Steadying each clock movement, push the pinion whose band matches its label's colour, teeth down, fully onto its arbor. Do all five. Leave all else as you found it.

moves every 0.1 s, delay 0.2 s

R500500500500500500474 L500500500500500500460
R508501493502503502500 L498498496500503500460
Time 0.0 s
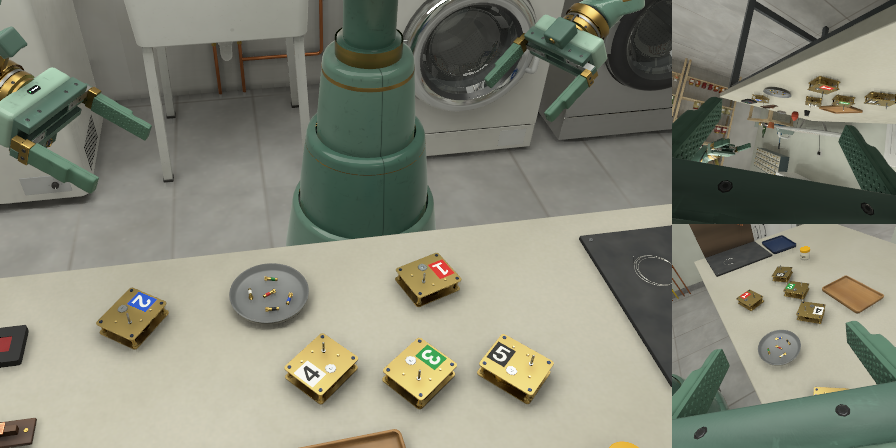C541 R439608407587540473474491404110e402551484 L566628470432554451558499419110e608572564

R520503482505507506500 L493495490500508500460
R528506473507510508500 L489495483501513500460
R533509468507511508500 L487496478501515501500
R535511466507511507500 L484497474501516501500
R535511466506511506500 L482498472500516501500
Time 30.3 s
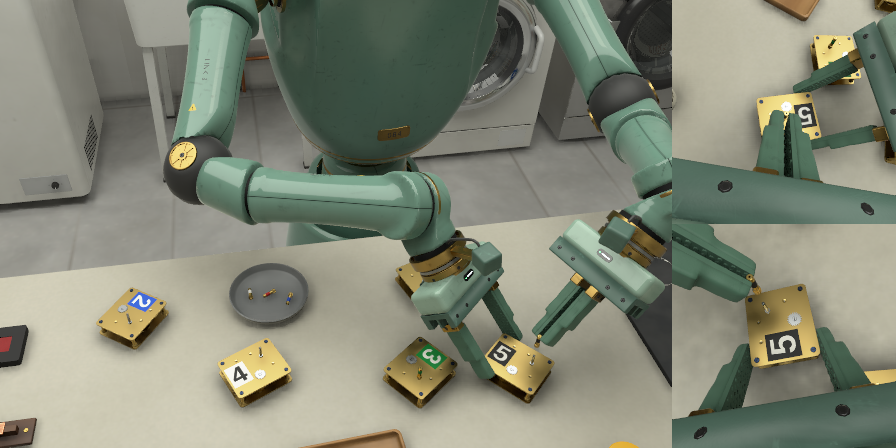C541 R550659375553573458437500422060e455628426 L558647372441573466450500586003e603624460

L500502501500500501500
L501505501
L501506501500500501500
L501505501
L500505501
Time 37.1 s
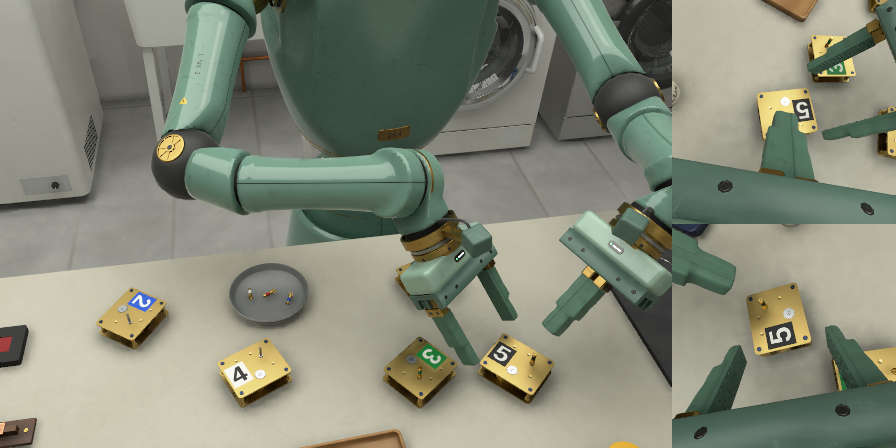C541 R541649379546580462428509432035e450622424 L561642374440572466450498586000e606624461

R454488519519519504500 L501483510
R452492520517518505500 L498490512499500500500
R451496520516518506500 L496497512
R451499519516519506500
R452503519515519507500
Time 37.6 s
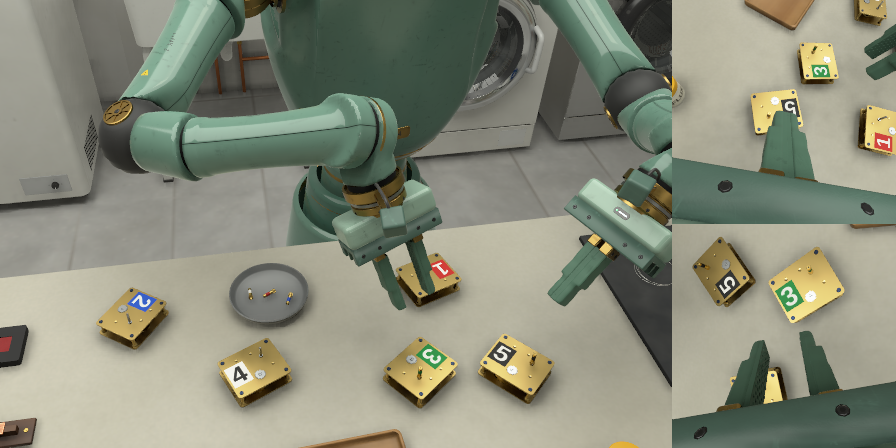C541 R517644388530592475409519462030e435611424 L561637379440572465449500586000e610625463

R452507519514520508500
R454510518514522509500 L499499501
R458513517513523510500
R465516514512521510500
R474521511509516508500
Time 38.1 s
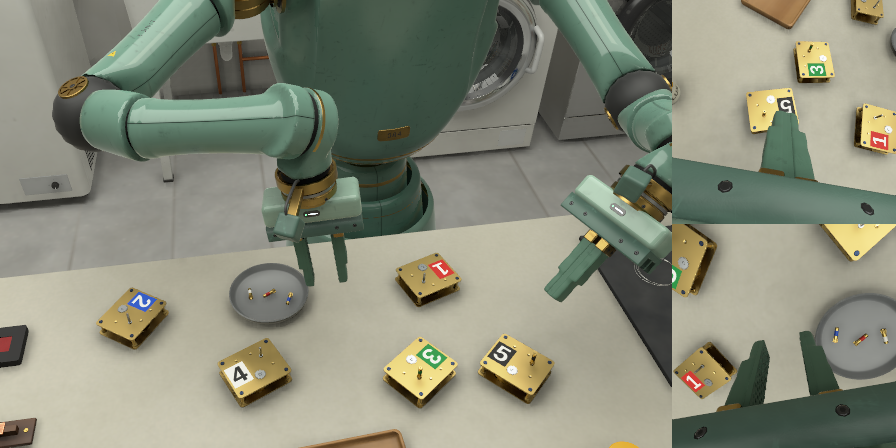C541 R492648397510599492401510505030e422608430 L560637379440572465450500586000e610625463

R483520507505510506500
R492510503
R497502501501501501500
R499500501
hold
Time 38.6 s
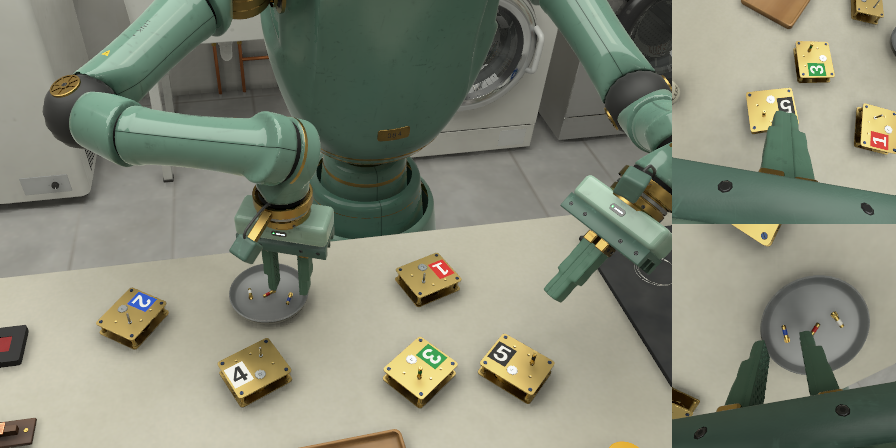C541 R484656400501600500403500522030e419609432 L560637379440572465450500586000e610625463

R500501501500500500483
R499503500
R498504500500499501500
R498505500
R499506500
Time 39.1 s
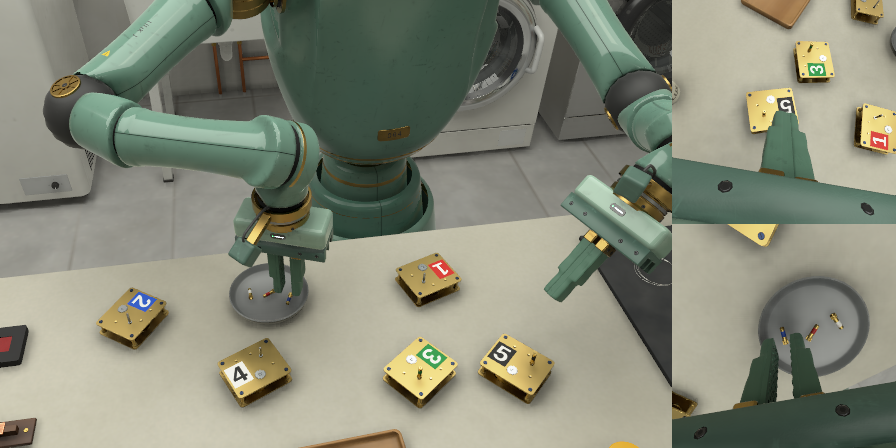C541 R484657400500600500402500522013e419610432 L560637379440572465450500586000e610625463

R500506501
R500506501
R500506501
R500505500
R500503500
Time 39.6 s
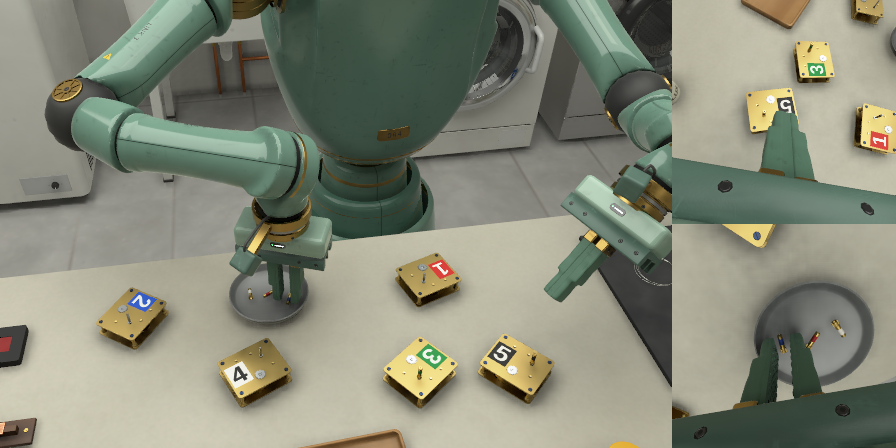C541 R483661400500600501402499522013e419611433 L560637379440572465450500586000e610625463

R500502500
hold
hold
L500500500
R500500501500500500487
hold
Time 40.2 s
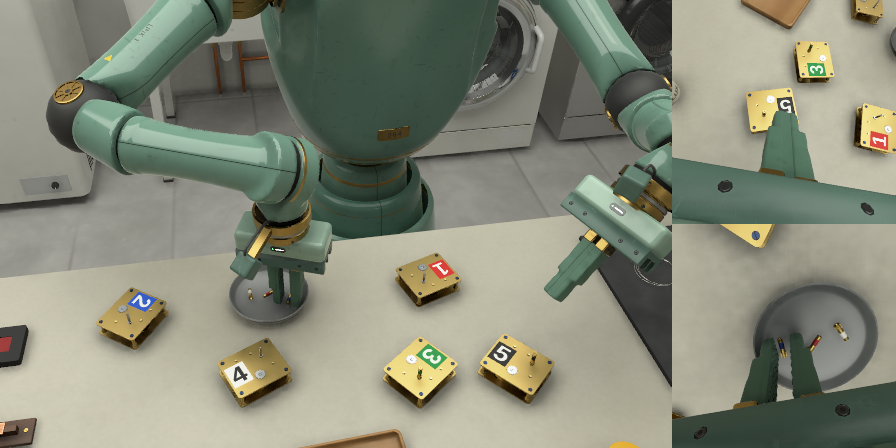C541 R483662400500600500402500522013e419612433 L560637379440572465450500586000e610625463

hold
hold
hold
hold
R500495500
R500492500500496500500
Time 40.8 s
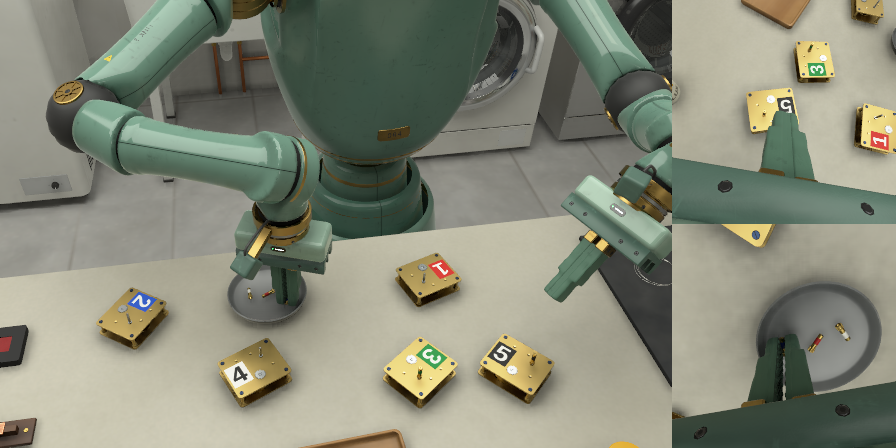C541 R484662400500600500402500522005e419612433 L560637379440572465450500586000e610625463

R500494501500478500500
R500497503500459500500
R499499502500451499500
R499499502500449499500
R499499502500449500500
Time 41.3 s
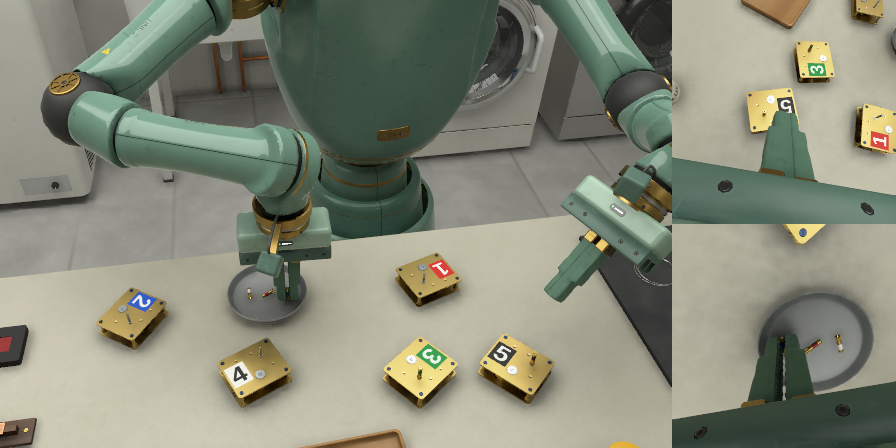C541 R483660401500600500405500469005e418607432 L560637379440572465450500586000e610625463

R499499503500450500500
R500499502500450499500
R500499502500450499500
R499499503500450500500
R499499503500450500500
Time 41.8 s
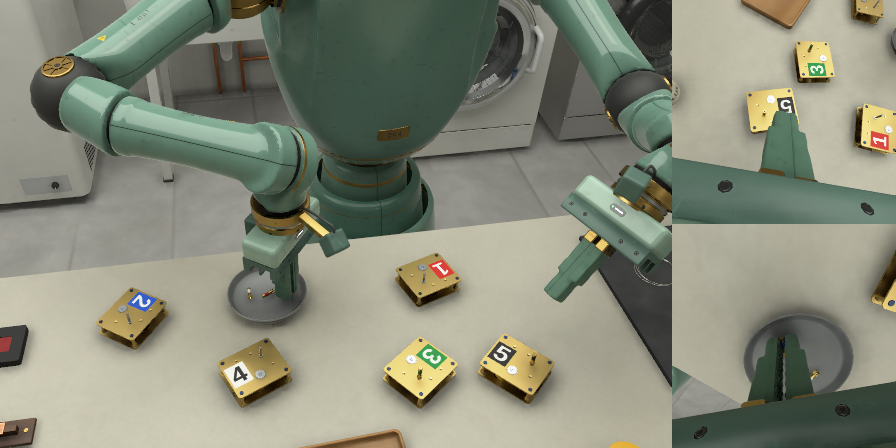C541 R483660402500600500473500404005e417602432 L560637379440572465450500586000e610625463

R500500502500450500500
R499500502500453500500
R498500506501471500500
R497500510
R498502507500499500500
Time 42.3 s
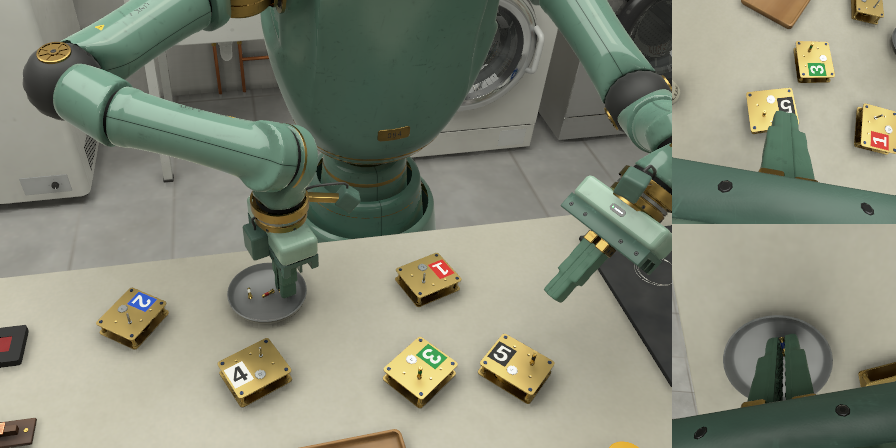C541 R482660403500600500553500415005e416598432 L560637379440572465450500586000e610625463

R499505503
R500505501
hold
R500500500
R500500500500500500510
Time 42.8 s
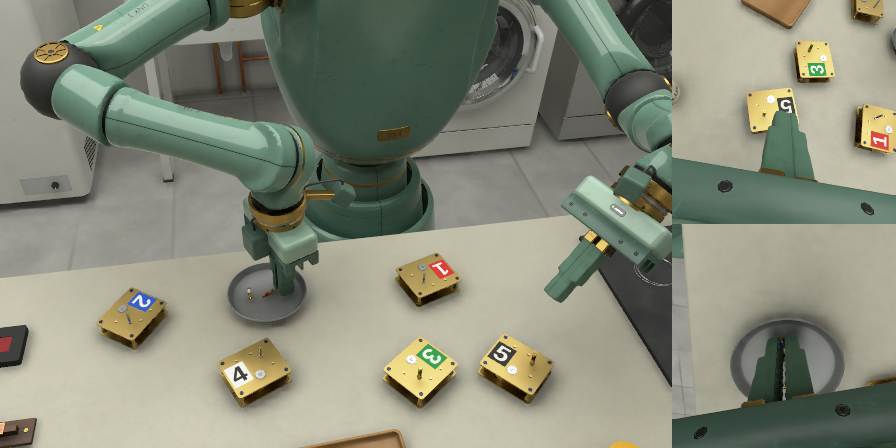C541 R482662405500600500554500416005e416599432 L560637379440572465450500586000e610625463

R500500501500499500508
hold
hold
hold
hold
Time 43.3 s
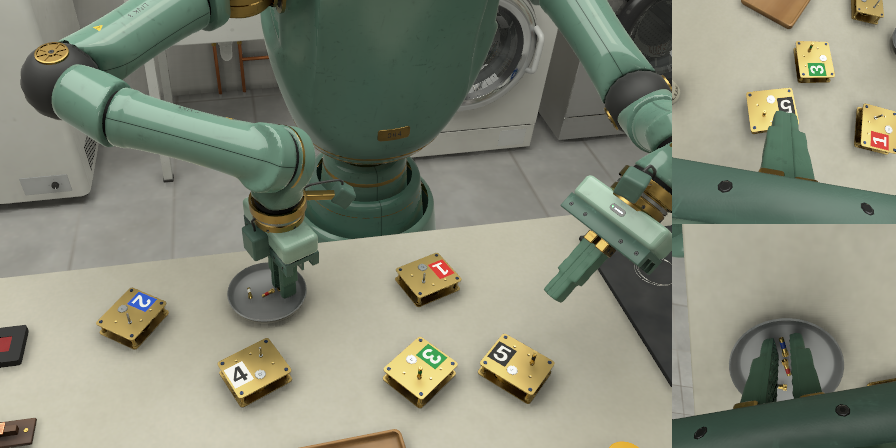C541 R482662405500600500554500416013e416599432 L560637379440572465450500586000e610625463

hold
R497488500499501499500 L489496505
R493478499499503498540 L477493510499500500530
R487476498498508494540 L466495514499499501500
R482478496496514489540 L460499516499499501500
R475481496495517487540 L456501517499500501500
R471484494496517486536 L455503517499500501500
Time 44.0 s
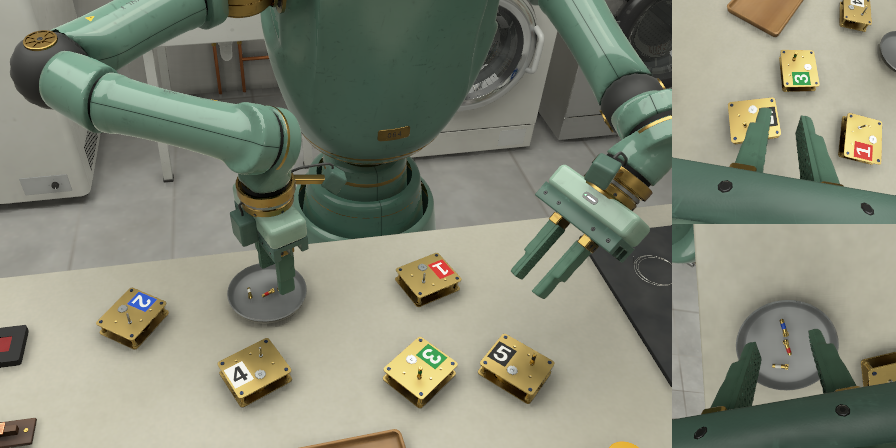C541 R478653404507600497546494411053e407596439 L549635384440571464449500586030e607628463

R468487494497516486500 L456505516499499502500
R465489495497516486500 L456506516
R463490495498516485500 L456506516e475511501
R461492494499515484500 L456508516499500501500
R461495493500515484500 L456509516
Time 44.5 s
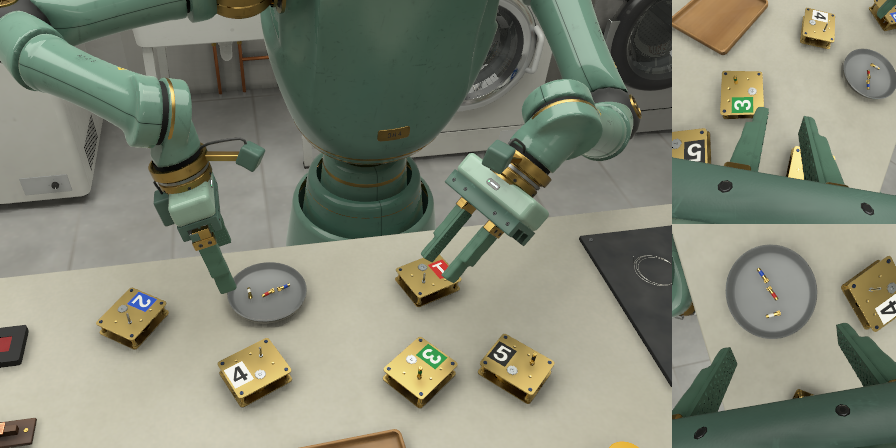C541 R461646401530594485512480403094e391591463 L524638393439569462448500585030e596634463

R463496493501515484500 L456510515499500501500
R464497493502514483500 L457511515
R465499494502514483500 L457513515499499501500
R468501495502514483500 L458515514499499502500
R472501496503513483500 L460518513
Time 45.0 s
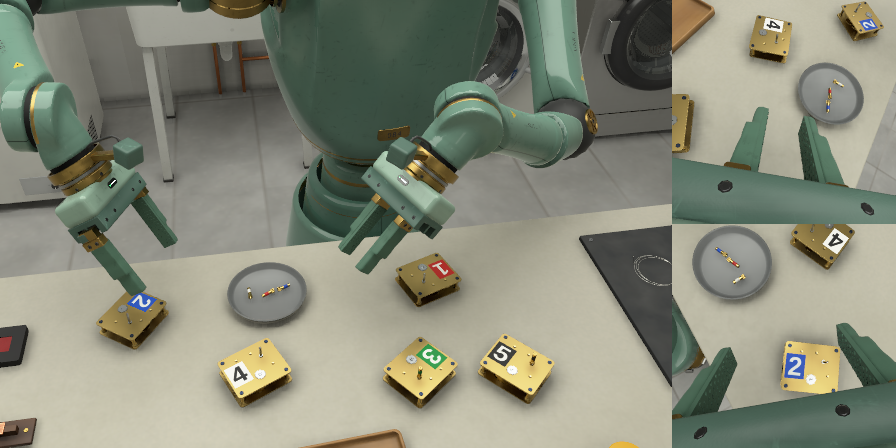C541 R438643396555579473475485404094e386587479 L497645401438568461447501585030e581639465

R477503496504511484500 L468521509499500501500
R482504497503509486500 L478521505
R490503498501505492500 L490513503
hold
R501499501500500500500 L501500500
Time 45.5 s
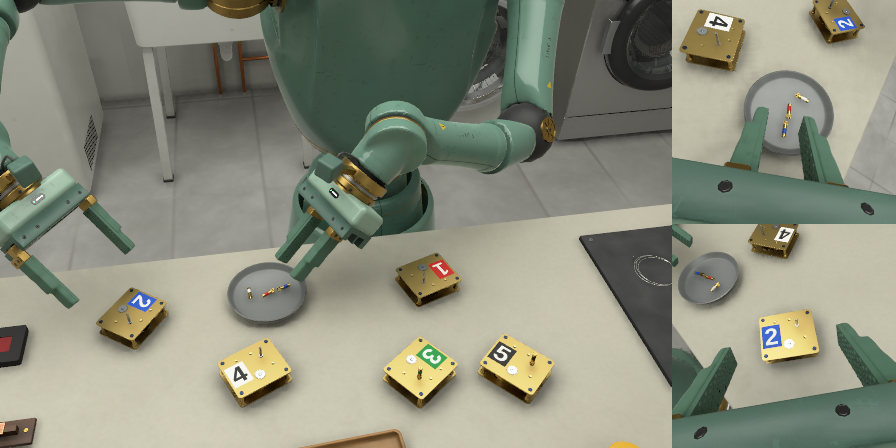C541 R426645394568565466456499410094e386587482 L482654406437566460447500585030e571642468

hold
L500500501500500500483
L500503502
L500507502500499500500
L500509501
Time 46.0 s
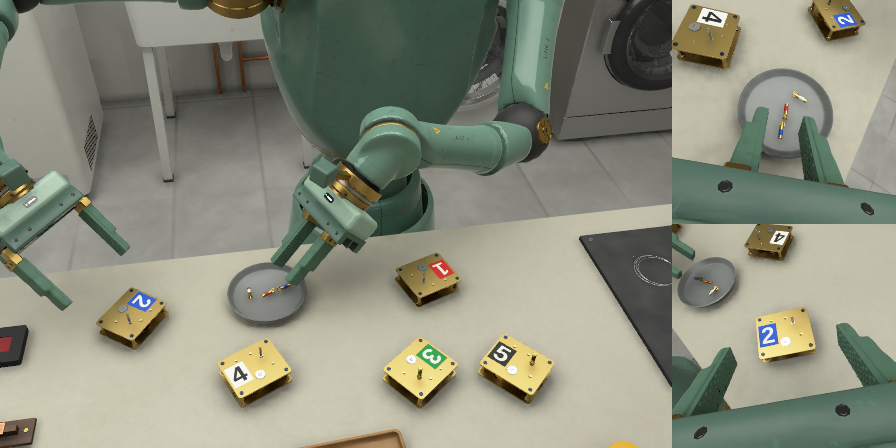C541 R426645394568564466455500410094e386587482 L482655406437566460447500585013e571642469

L500508501
L501507501
L501507501
L500505501
L500503500
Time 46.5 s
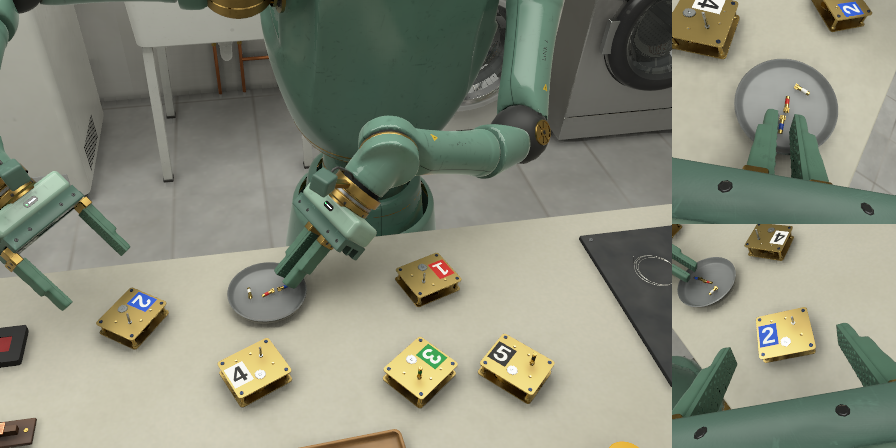C541 R426645394568565466455500410094e386587482 L482659406437566459446500584013e571644471

hold
hold
L500500501
L500501501
hold
hold
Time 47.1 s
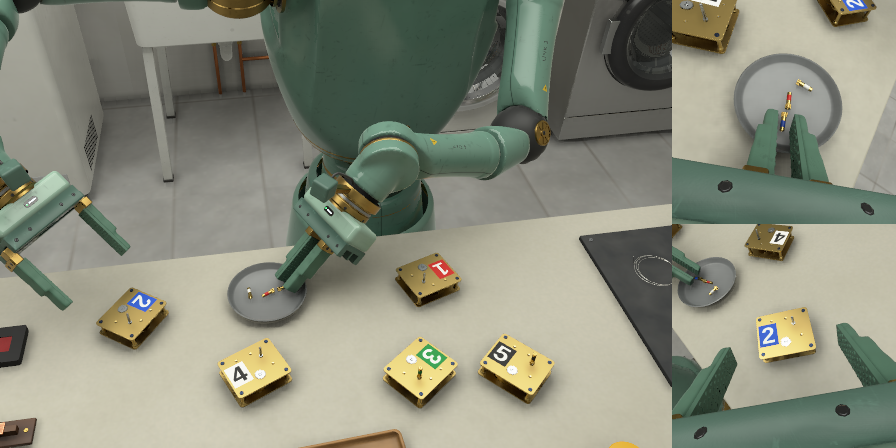C541 R426645394568565466455500410094e386587482 L482661406437566459446500584013e571645471

L500496500
L500490500
L500486500
L500487501500500501517
L500492501
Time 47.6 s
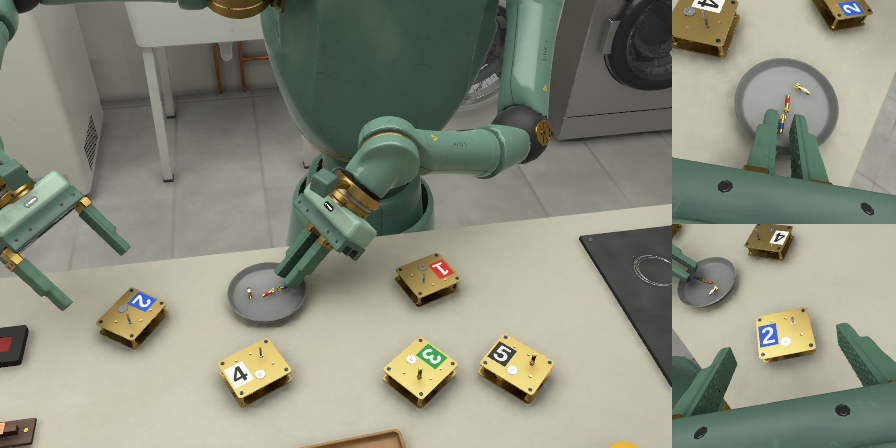C541 R426645394568565466455500410094e386587482 L482657406437566459446500584013e571644470

hold
hold
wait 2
L500502499500500500483
L499506499
L498507499
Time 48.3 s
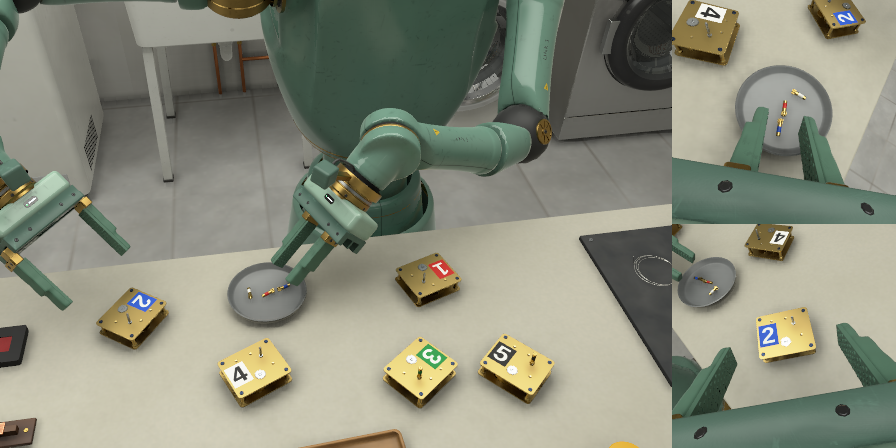C541 R426645394568565466455500410094e386587482 L482656406437566459446500584015e571643469

L499506500
L500506500
L500507500
L500505501
L500503501
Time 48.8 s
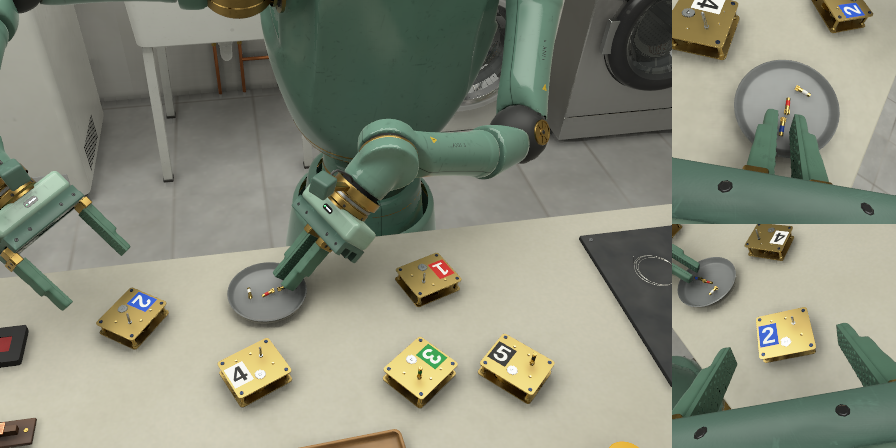C541 R426645394568565466455500410094e386587482 L481660406437566459446500584013e571644470

hold
hold
L501495500
L501490500500500499500
L500486501
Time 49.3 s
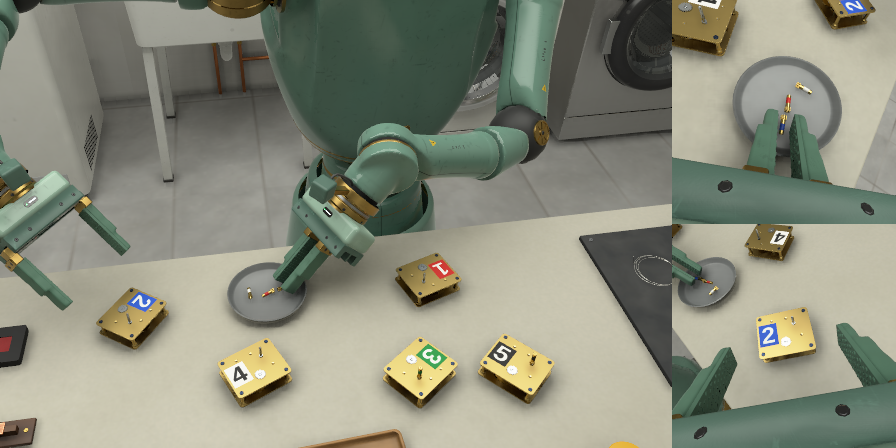C541 R426645394568565466455500410094e386587482 L481660406437566459446500584013e571644470

L499487501500500500517
hold
L500497500
hold
hold
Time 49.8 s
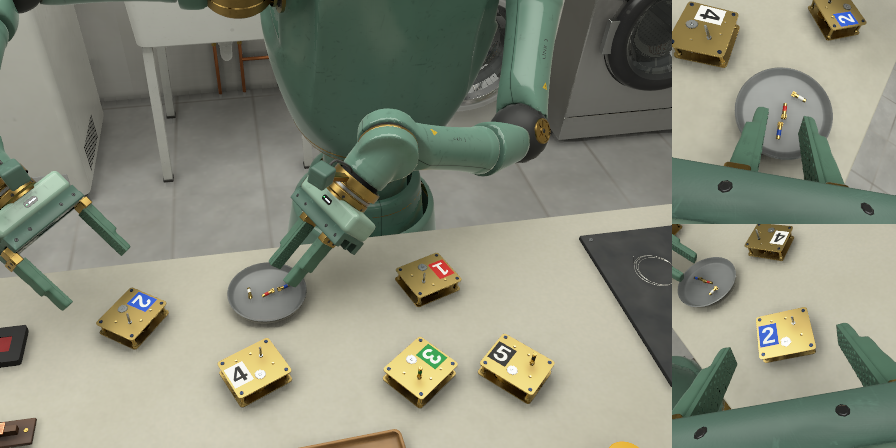C541 R426645394568565466455500410094e386587482 L481655406437566460446500584030e570643469

hold
R496487502 L505493503500501500500
R494479503 L508488505
R499495501 L501496501500502500500
R505516498501500499500 L493507496500503500500
R504516497 L493508496
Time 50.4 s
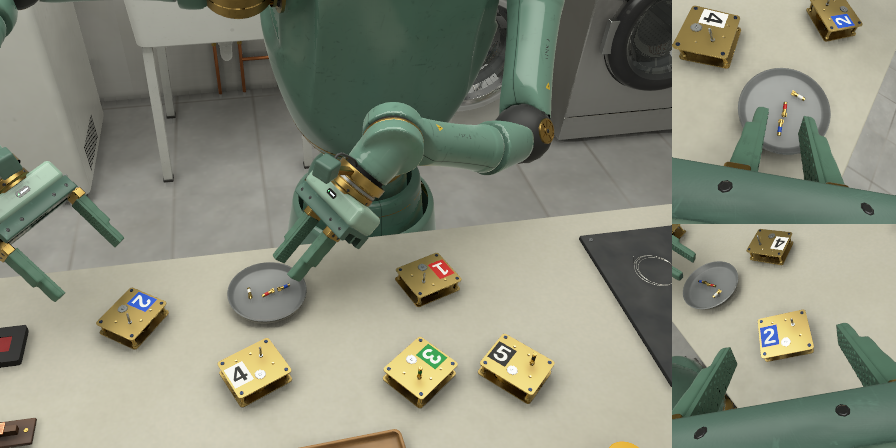C541 R425640395568565465455499411094e385586483 L483652407436566460447500585030e572642468

R501505500500500500500
R501499502
hold
hold
hold
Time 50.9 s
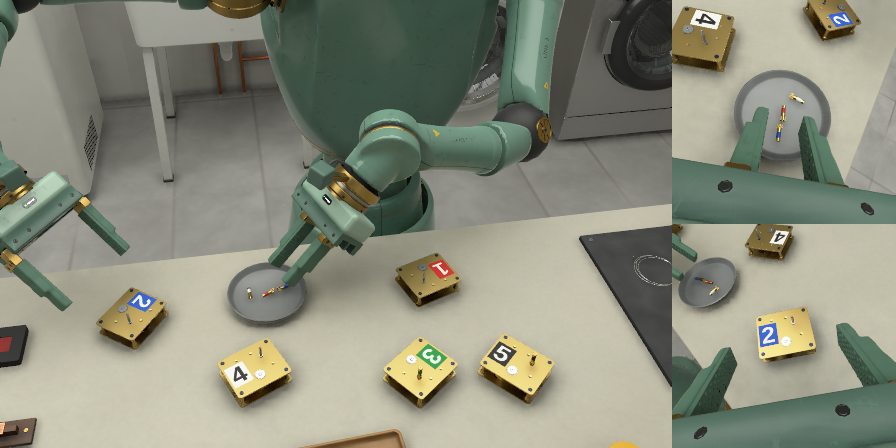C541 R426645394569564466455500410094e386587481 L481655406435566462449500586030e571642468

L501503501500499500483
L502507502500497500500
L502508502500497500500
L502507502500498500500
L501507501
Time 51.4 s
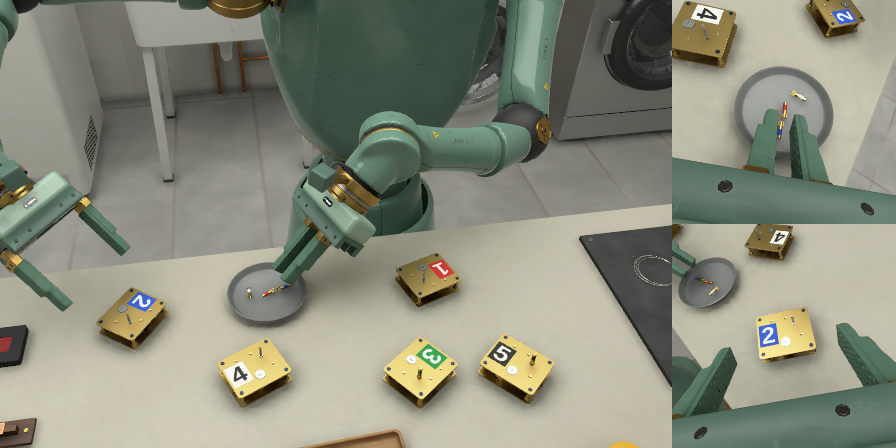C541 R426645394569564466455500410094e386587481 L481657406436566460447500585013e571643470

L500506500
L500505500
L500503501
L500501501
hold
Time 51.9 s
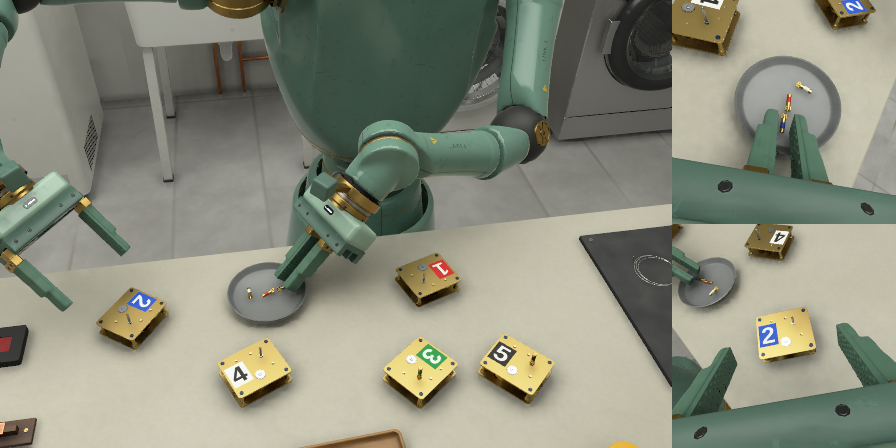C541 R426645394569564466455500410094e386587481 L482661406437566459446500584013e571645471

hold
L500495500
L500489500
L500486501
L500488501500500500517
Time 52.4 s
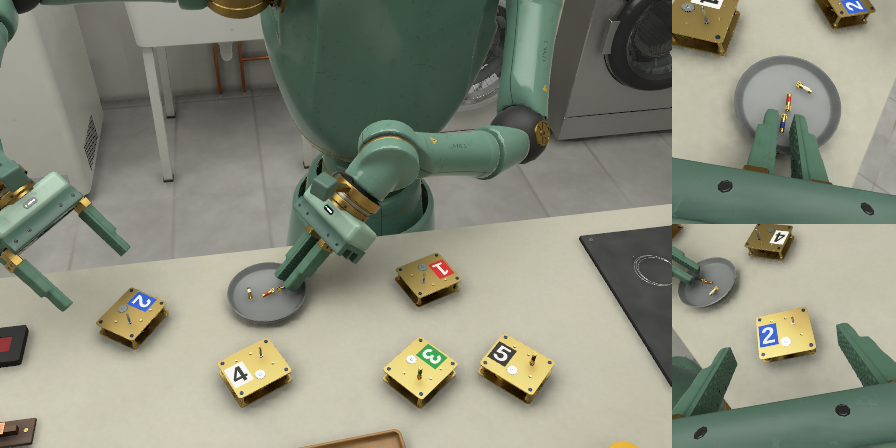C541 R426645394569564466455500410094e386587481 L482658406437566459446500584013e571644470

L500492500
hold
hold
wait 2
L500503501500500500483
L500506500
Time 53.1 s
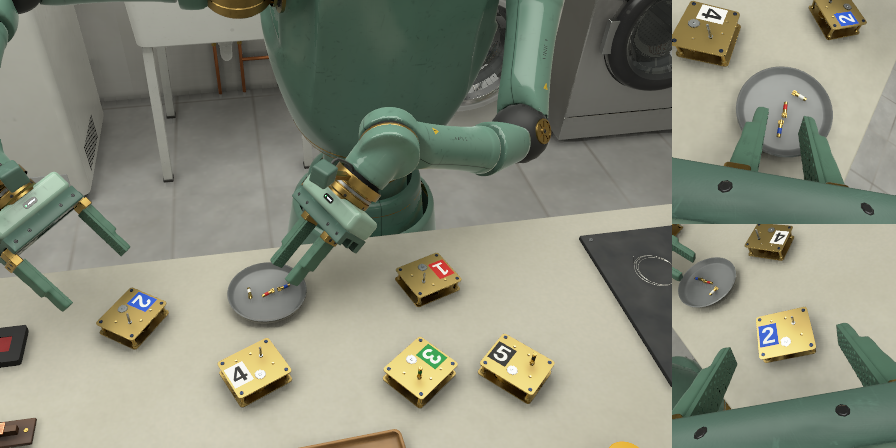C541 R426645394569564466455500410094e386587481 L482655406437566459446500584030e571643469

L500507500
L500507500
L500507500
L500507501
L500505501
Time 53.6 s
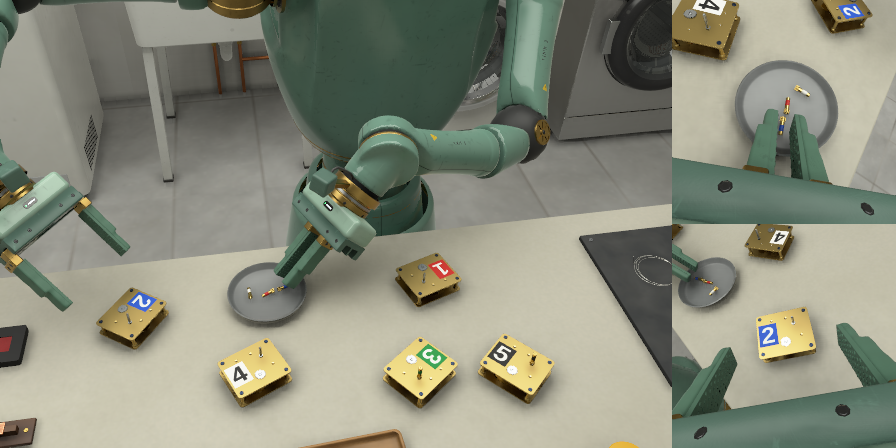C541 R426645394569564466455500410094e386587481 L481659406437566459446500584013e571644470

L500503501
hold
hold
hold
L500495500
L500490500
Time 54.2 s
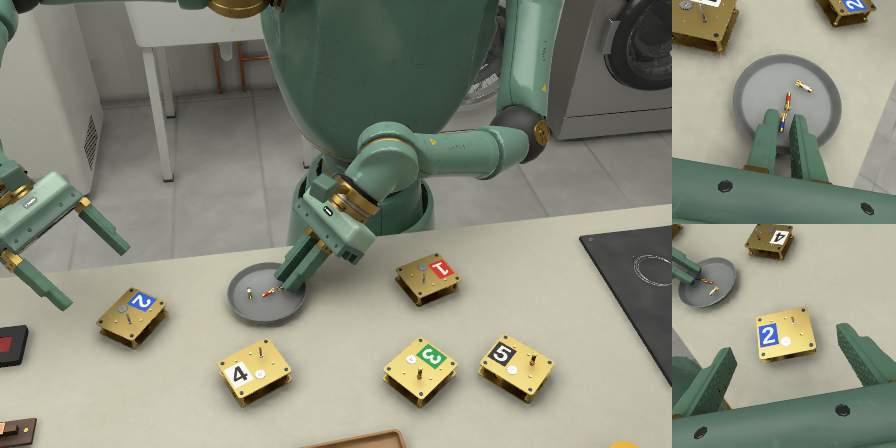C541 R426645394569564466455500410094e386587481 L481661406437566459446500584013e571645471

L500486500
L500487501500500500517
L500492500
L500497500
hold
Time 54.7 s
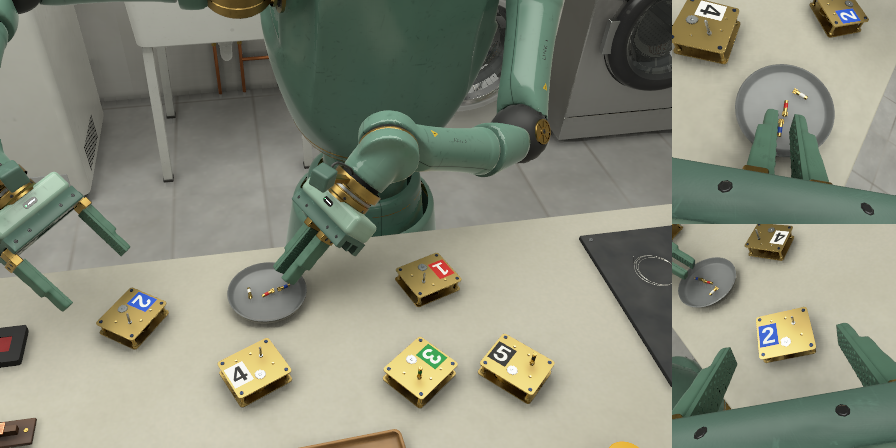C541 R426645394569564466455500410094e386587481 L481656406437566459446500584029e571643469

hold
hold
R497489502500500501500 L503496502
R494481503501500502500 L505492503
R497484503503500506500 L504492503500499500500
R501494500505500511500 L501496502500498501500
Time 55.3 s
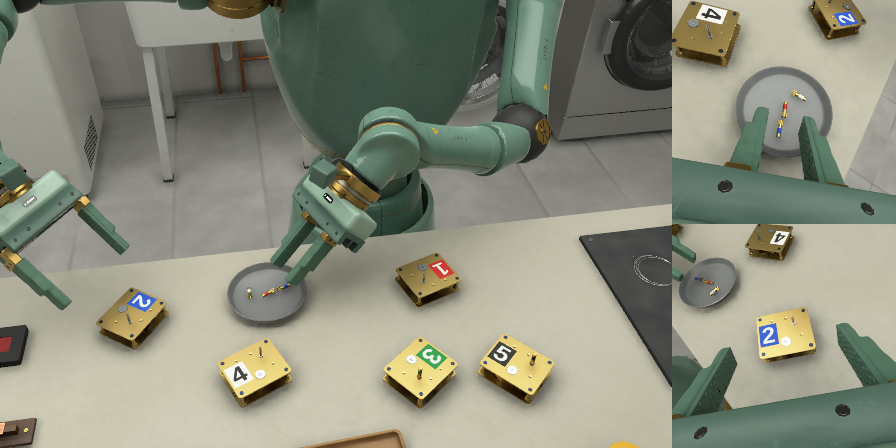C541 R425642395568565466455500411094e385586483 L482654406437566459446500584030e572643469

R504509498506500512500 L497504499
R506520497506500511500 L495508497
R504515498 L496505498
R502505499501500502500 L499501500
R500500501
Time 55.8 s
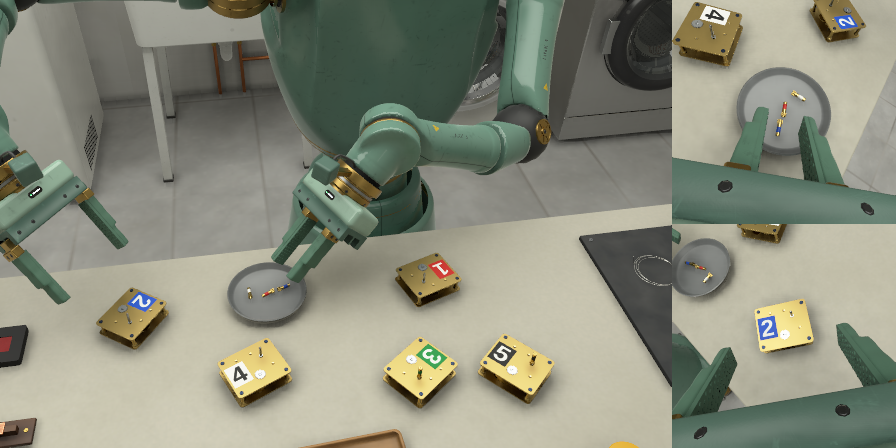C541 R426645394554579473455500410094e386586479 L481655406437566458444500583030e570643470

hold
L500500500500500499483
L500503500500501499500
L500506501500502500500
L501507501
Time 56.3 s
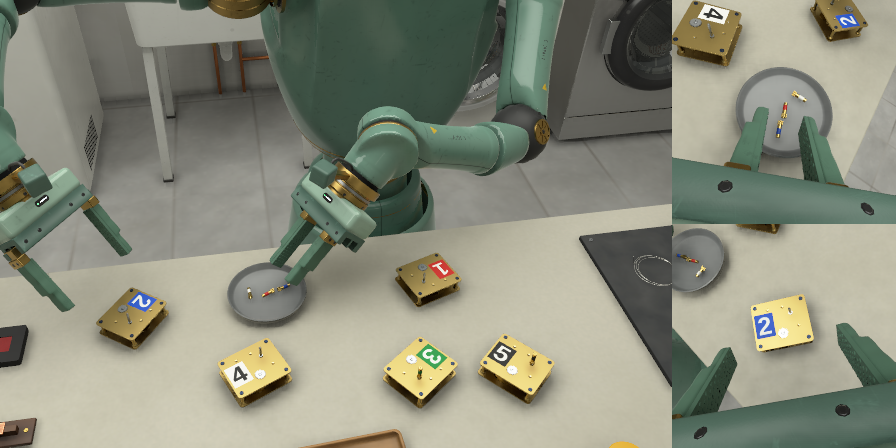C541 R426646394554580473455500411094e386586478 L481655406438566458444500583016e570643469

L501507500500501500500
L500507500
L500506501
L500505501
L500503501
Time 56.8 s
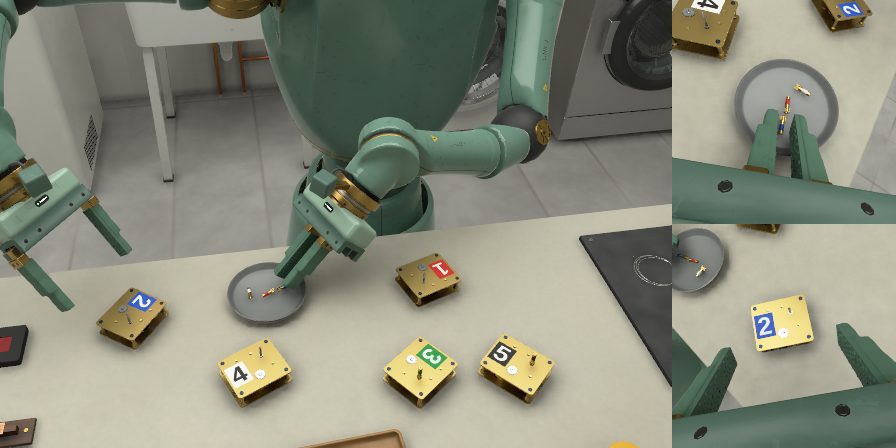C541 R426646394554580473455500411094e386586478 L481659406437566460446500584013e571644470

L500501500
hold
hold
hold
L500495501
L500490501
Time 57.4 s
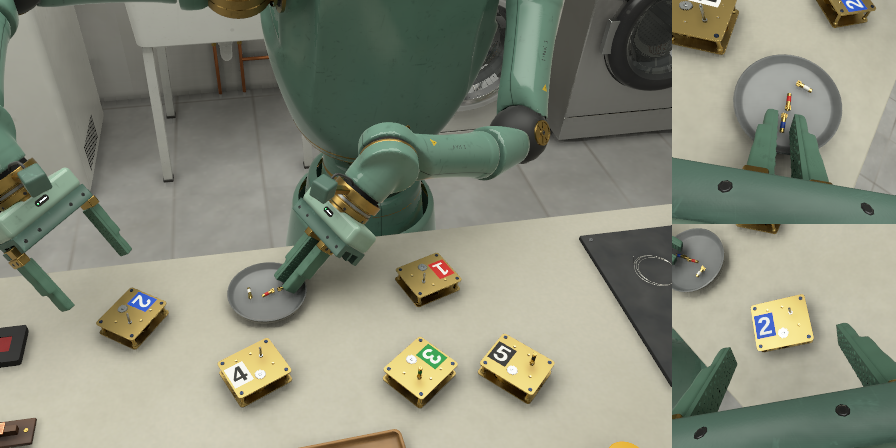C541 R426645394554580473455500411094e386586478 L481661406437566460446500584013e571644471

L500486501
L500487500499500500517
L500492500
hold
hold
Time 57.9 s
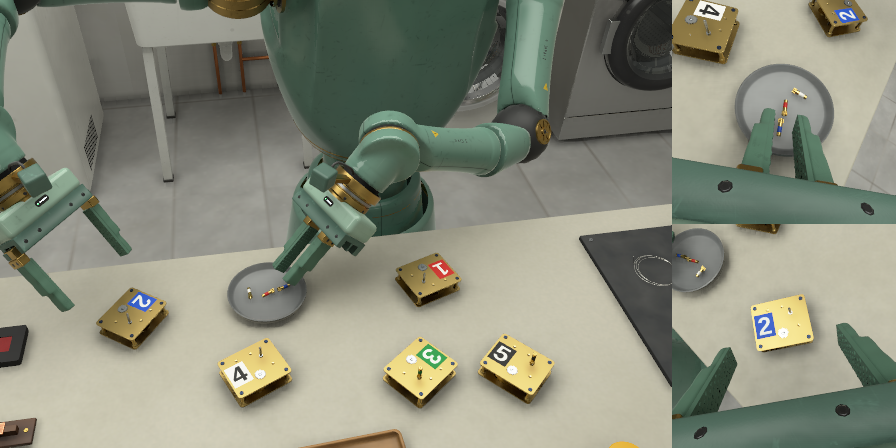C541 R426645394554580473455500411094e386586478 L481656406437566459446501584030e571643469

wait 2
L500503500500500500483
L499506500
L499507500
L500507500
L500507500
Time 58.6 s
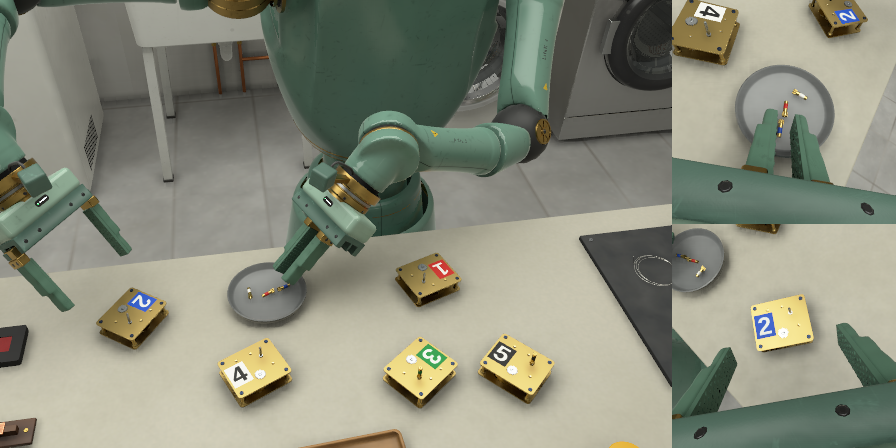C541 R426645394554580473455500411094e386586478 L481657406437566459446500584013e571643470

L500506501
L500504501
L500503500
hold
hold
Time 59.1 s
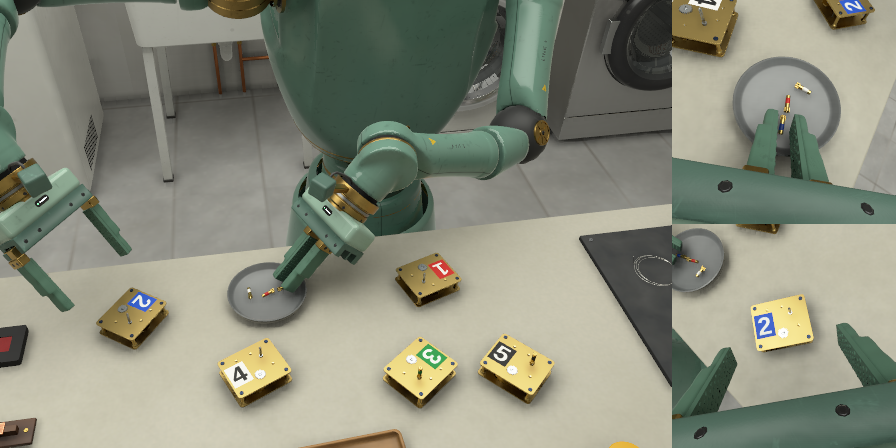C541 R426645394554580473455500411094e386586478 L481661406437566459446500584013e571644471

L501495501
L501490501
L500487500
L499488500501500500517
L500492500
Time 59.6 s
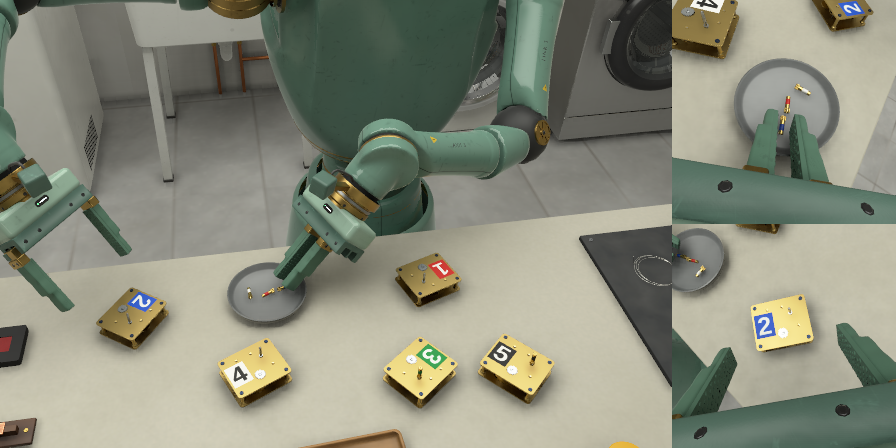C541 R426645394554580473455500411094e386586478 L481658406437566459446501584013e571643470

hold
L500499501
hold
hold
hold
R497487502e499501504 L505493503
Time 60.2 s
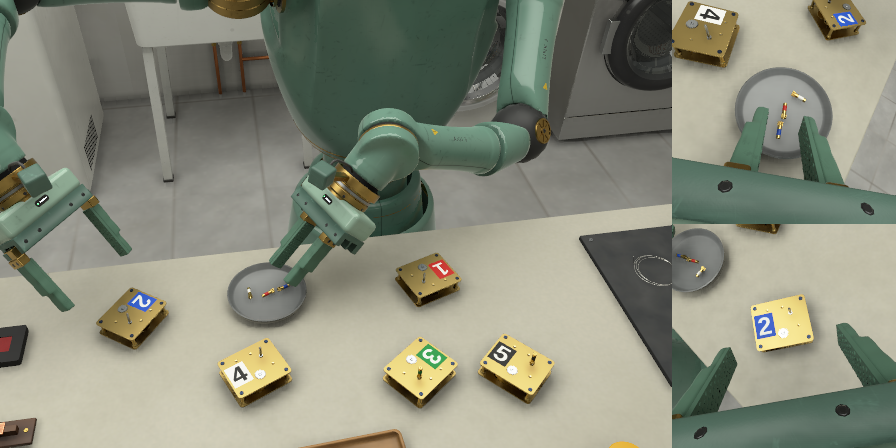C541 R426645394554580473455500411094e386586478 L481655406437566460446500584030e570643469

R495478503e499499506 L508488505
R500495502e500500500 L502497501
R505516499e501503494 L494508496
R504516497e501503494 L494508496
Re500502498
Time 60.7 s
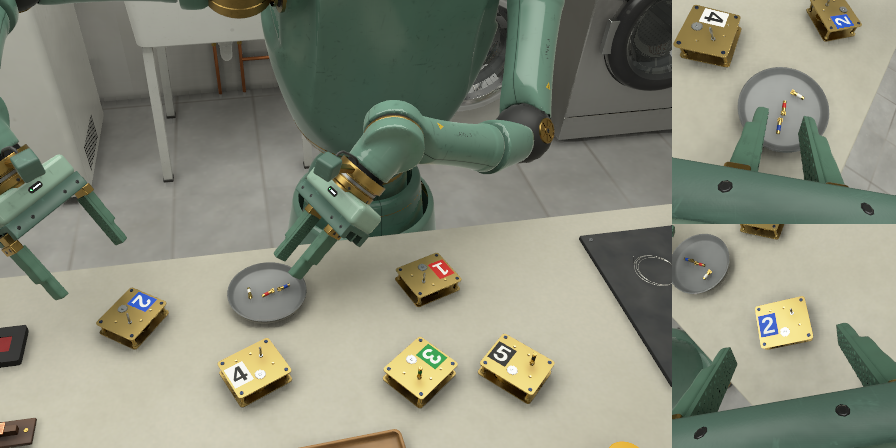C541 R426644394554580473455500410094e386586479 L482655406437566460446500584030e571643469

R500499502
hold
hold
hold
L500503501499499500483
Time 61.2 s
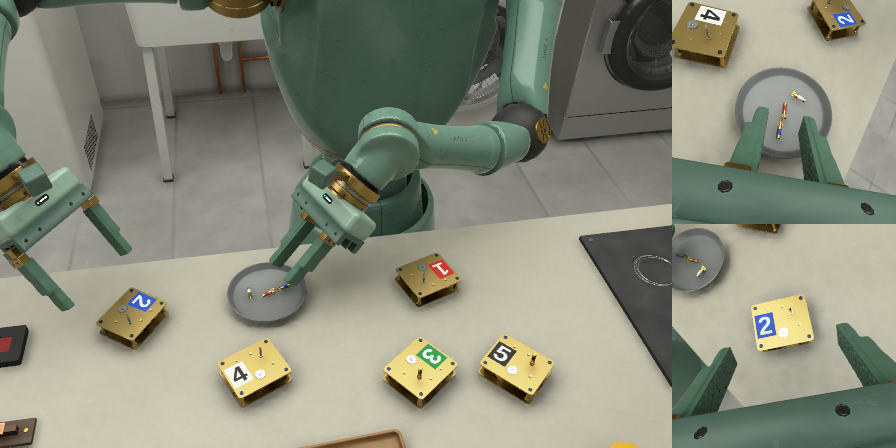C541 R426646394554580473455500411094e386587479 L481655406437566460446500584030e570642469

L500506501
L501507500
L501508500
L500507501
L500506501
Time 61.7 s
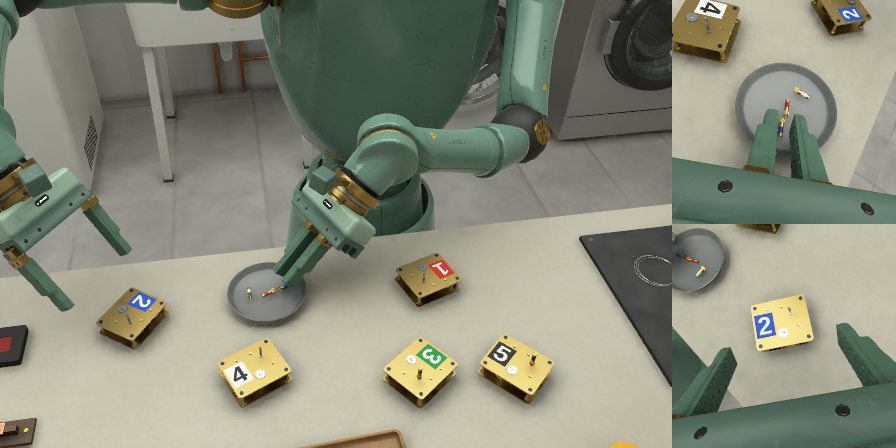C541 R426645394554580473455500411094e386587479 L481658406437566459446500584013e571644470

L500505501
L500503501
L500501500
hold
hold
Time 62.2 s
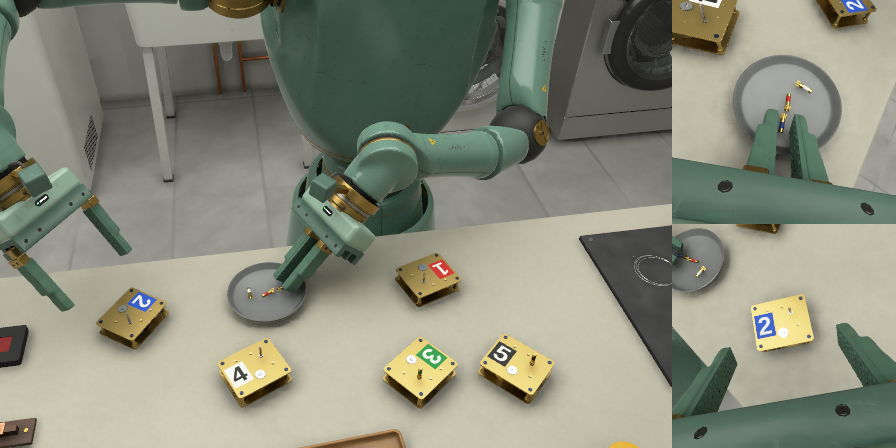C541 R426645394554580473455500411094e386587479 L481661406437566459445500584013e571645471

hold
L501495501
L501490501
L500487500
L499488500500500500517
L499492500
